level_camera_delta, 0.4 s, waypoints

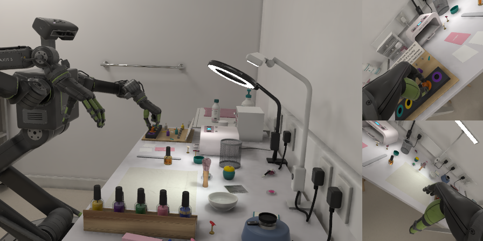R -297 252 1115, 0 100 0, 100 0 -9, 96, tips 15 -12 123, 21 106 124, 4 106 125, -13 107 122, -28 104 102. L -124 412 1737, 5 100 0, -96 5 26, 3, tips 16 -34 124, 18 -59 126, 6 -45 62, -10 -42 56, -22 -41 51. Base. Camera 455, 1 21 98, 100 -3 0

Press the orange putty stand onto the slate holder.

R500500500500500500500 L500500499500500500512t499509500i497490500m500501504r500502502l500501503 B500500500
